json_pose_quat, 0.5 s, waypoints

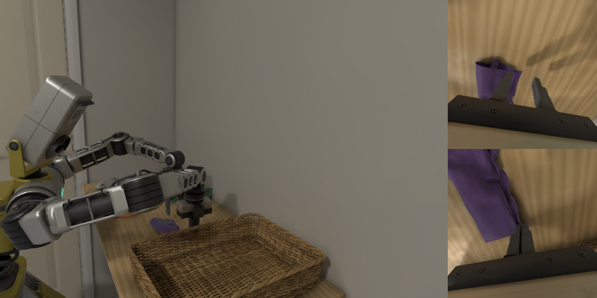R 507 -142 32, 0 1 -100, 100 6 0, 2. L 493 46 42, 0 -1 -100, 100 6 0, 40. Base. Camera 181 -1028 532, 43 88 -21, 90 -43 4
{"right": {"position": [0.507, -0.142, 0.032], "rotation": [0.003, -0.685, -0.728, -0.001], "gripper": 0.002}, "left": {"position": [0.493, 0.046, 0.042], "rotation": [0.001, 0.684, 0.729, -0.003], "gripper": 0.040}, "base": [0.000, 0.000, 0.000]}

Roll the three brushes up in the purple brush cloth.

{"right": {"position": [0.504, -0.149, 0.070], "rotation": [-0.009, -0.685, -0.729, -0.009], "gripper": 0.000}, "left": {"position": [0.508, 0.068, 0.072]}}
